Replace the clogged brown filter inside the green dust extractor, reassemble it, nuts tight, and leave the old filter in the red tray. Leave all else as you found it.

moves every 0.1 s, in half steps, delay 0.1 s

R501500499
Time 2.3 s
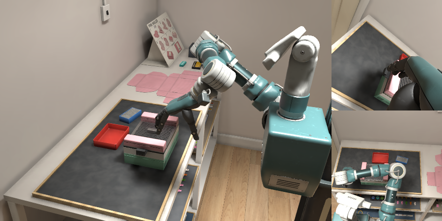C529 R511630456500600501404500529096t515488623i521606624m504606625r487607622l472604602e540587531

R501496499
R500486497e500486500
R502472496e499470499
R503460497e500460500
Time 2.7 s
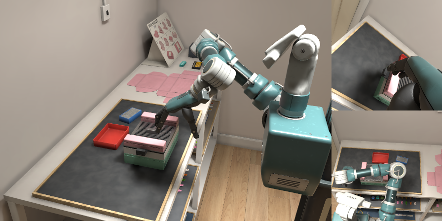C529 R511628456500600500404500529096t515488623i521606624m504606625r487607622l472604602e540586531

R503450497e501458501
R501450499e500458500
R500454497e500458500
R500458497e500460500
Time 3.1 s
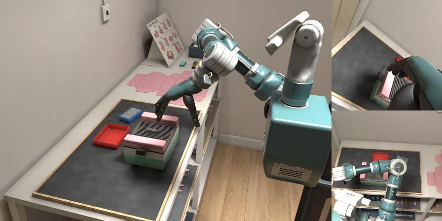C529 R511616456500600501404500529096t515488623i521606624m504606625r487607622l472604602e541574531

R503460497e500460500
R503460497e499460501
R502456496e500458500
R500458497e500460500
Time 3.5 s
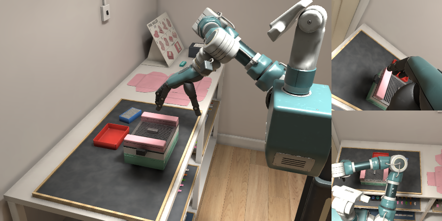C529 R511607456500600501404500529096t515488623i521606624m504606625r487607622l472604602e541565531

R501460499e499462501
R501460499e499460501
R502464496e499460501
R502474496e497468500
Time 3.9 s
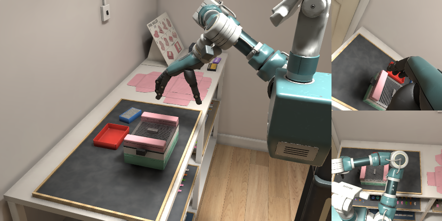C529 R511598456500600500404500529096t515488623i521606624m504606625r487607622l472604602e541556531

hold
hold
hold
hold
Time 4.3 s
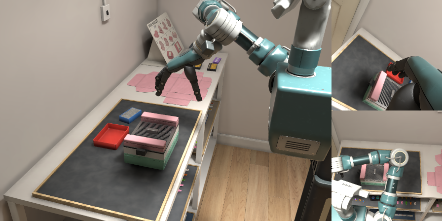C529 R511597456501600501404500529096t515488623i521606624m504606625r487607622l472604602e540554531

hold
B500501499
B505507491
B515517475
R497500494 B524527461
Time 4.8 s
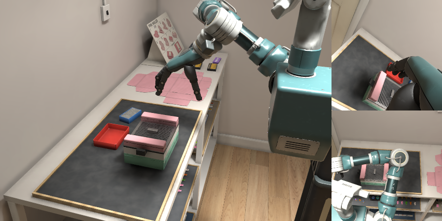C529 R510597457500600500405500531096t515488623i521606624m504606625r487607622l472604602e539554531

B526530458
B520524467
B510512484
hold
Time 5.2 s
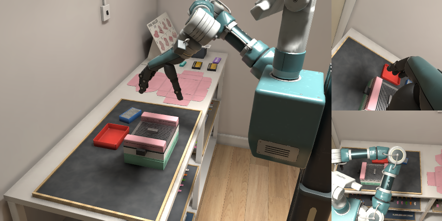C529 R496598459501600501409501541096t515488623i521606624m504606625r487607622l472604602e536554530

hold
hold
hold
hold
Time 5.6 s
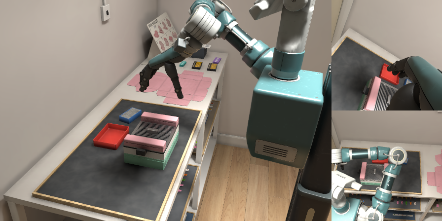C529 R499597460500600500409500541096t515488623i521606624m504606625r487607622l472604602e537554530

hold
hold
hold
hold
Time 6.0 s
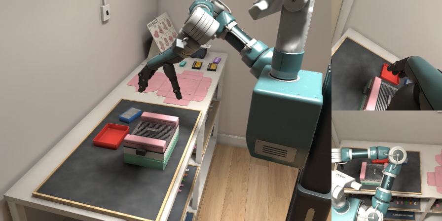C529 R498597460501600500409500541096t515488623i521606624m504606625r487607622l472604602e536554530

hold
Rr500499500
Ri501500500m501500500r500482501l500495503
Ri502500500r501452490l503467506
Ri502500500m502500500r502438461l507440489
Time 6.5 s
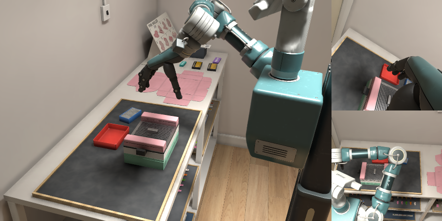C529 R498597460501600500409500541096t515488623i522605624m505606625r488585622l473594607e536554530

Rr502456449l507443460
Rr501482461l502470455
Rr501498480l500495471
Rl501501489
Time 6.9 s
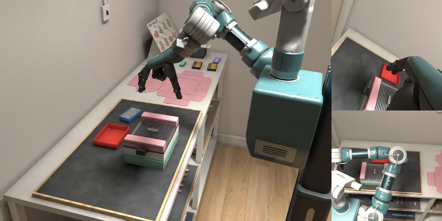C529 R498597460501600500409500541096t515488623i523606624m506606625r490540571l478539564e536554530

Rr500500495l501500495
R502500496r500500498l501500498
R504504496497500497500l500500499
R507508493495500494500
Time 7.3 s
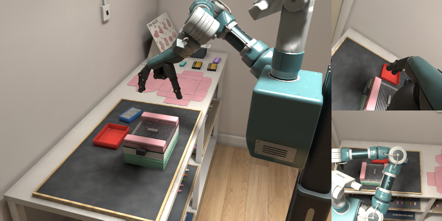C529 R498597460501600500409501541096t515488623i523606624m506606625r490540566l479539560e536554530

R512510492492500491500e501504507
R516512491488500487500e504506510
R520516486485502484500e504508513
R524518485482502478500e504510513
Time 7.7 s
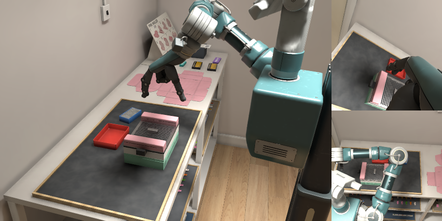C529 R501600458509599492409511541096t515488623i523606624m506606625r490540566l478539560e536555532

R529518481479502475500e504512516
R532518478475504474500e504516518
R537514476471506469500e504520521
R543510473468508467500e506520524
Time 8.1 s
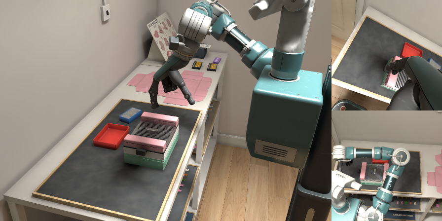C529 R510604453530591473416539538096t515488623i523606624m506606625r490540566l478539560e537559536

R543504470464510465500e508522526
R545498466463510461500e506524524
R546486465460514458500e509526527
R545476463457516455500e510528529
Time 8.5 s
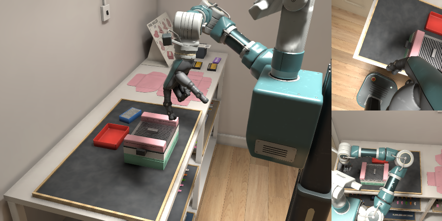C529 R520603445549568446435570529096t515488623i523606624m506606625r490540566l478539560e539563541

R541464464455520452500e513530532
R532452464453524448500e513530529
R522440468451526445500e516534532
R511430473451528442500e517536533
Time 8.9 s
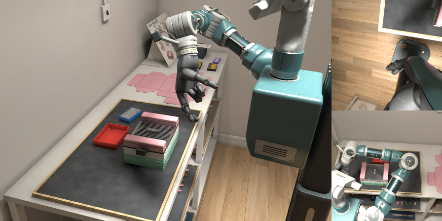C529 R527591437555523420471595508096t515488623i523606624m506606625r490540566l478539560e542569548

R498422483451532439500e520538533
R480416491450534435500e522538532
R465412503450536432500e523538530
R446414515451538428500e526538530
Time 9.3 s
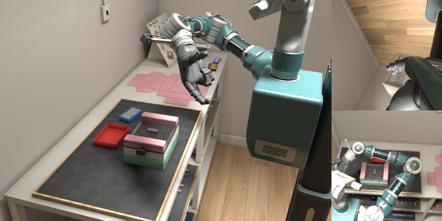C529 R523570435531469410516595473096t515488623i523606624m506606625r490540566l478539560e547576554

R430422531451540425500e527540529
R414434546454540422500e530538529
R402448559454538419500e532536528
R393468573454538417500e533538526
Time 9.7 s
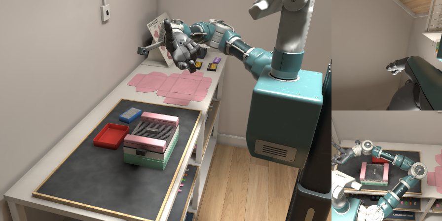C529 R506556443484439423546565439096t515488623i523606624m506606625r490540566l478539560e551582559

R390490585456538415500e535540525
R393514593457536414500e535540522
R397538597459532413500e538536522
R407560599460530411500e538534519
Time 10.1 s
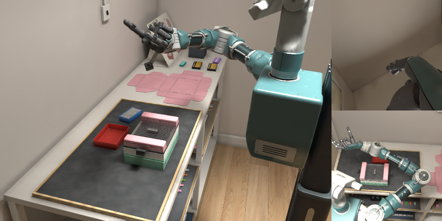C529 R477557467422453459547500412096t515488623i523606624m506606625r490540566l478539560e560591565

R421580600459528410500
R438596594460526411500
R455610589461522413500e543518517
R472620581464520413500e546504514
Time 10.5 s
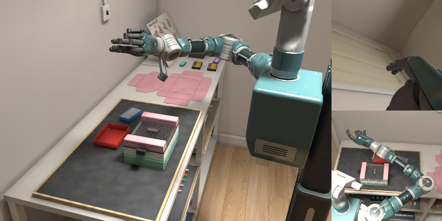C529 R461580490402506482512451414096t515488623i523606624m506606625r490540566l478539560e569598569

R489626573469518414500e541510511
R505630564474518414500e538512511
R521626554483512417500
R533612546494506426500
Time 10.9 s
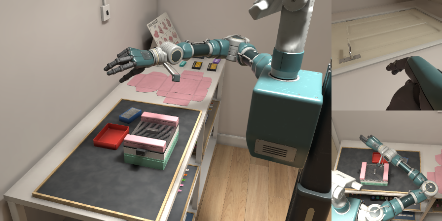C529 R462610505422562487466442426096t515488623i523606624m506606625r490540566l478539560e577600571

R543592537502500438500
R544574532509496448500
R544558530514490457500e504490502
R545546527517486462500
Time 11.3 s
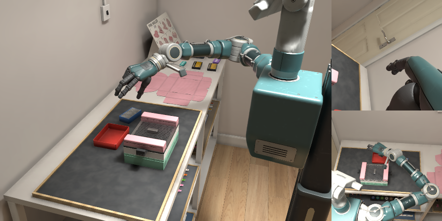C529 R473629513454588489449463423096t515488623i523606624m506606625r490540566l478539560e579600571

R545534527517484465500
R543526525515482469500
R542518524513482474500
R542514521511482476500
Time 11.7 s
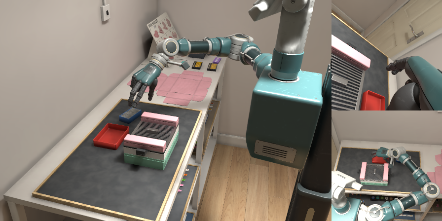C529 R483636520476597495453484413096t515488623i523606624m506606625r490540566l478539560e579598571

R539508518509482478500
R535504517508484482500e496488498
R532502514506484483500
R529500514506486486500
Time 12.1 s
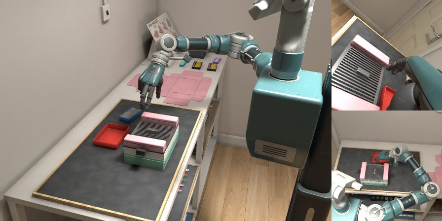C529 R491637524491600498463495407096t515488623i523606624m506606625r490540566l478539560e579596571

R527500511505488487500
R521498508502490490500
R515498505502492493500
R511496503502494496500
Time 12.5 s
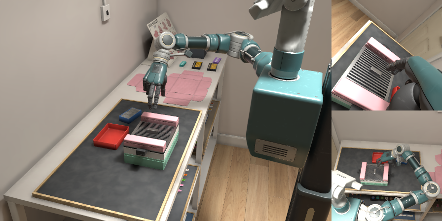C529 R496637527498600499470499405096t515488623i523606624m506606625r490540566l478539560e578596571

R508498500502496496500
hold
hold
hold
hold
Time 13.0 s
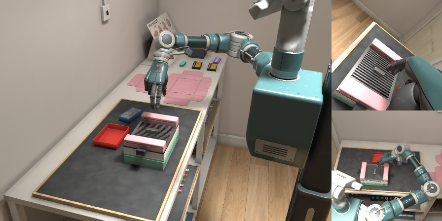C529 R497637527500600500472500404096t515488623i523606624m506606625r490540566l478539560e578596571

hold
R502498496
hold
R502498496
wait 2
R502512496t500504501i500493501m500496500
R502528496t500509501i500487501m500491500
R500540494t500511501i501486501m500488500
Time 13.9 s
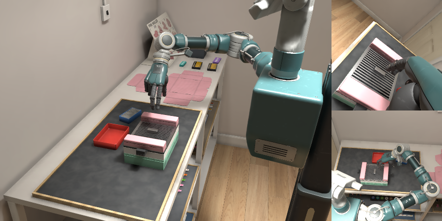C529 R497640527500600500472500404093t515492624i523598625m506602625r490540566l478539560e578597571

R500544494t500513500i501488500m500488500
R500538494t500512500i500489500m500488500e501508501
R500526494t500513500i500489500m500488500
R502512496t500507500i500496500m500488500
